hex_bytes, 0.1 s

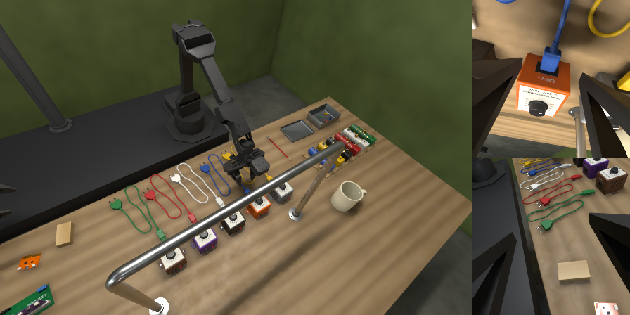R -528 566 267, 84 43 33, 40 -8 -91, 66. L 92 707 445, 18 94 -29, 83 1 56, 52. Camera 782, 6 79 61, 100 -8 0

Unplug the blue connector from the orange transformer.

8008008008008008000007F17FF8008067EB801379
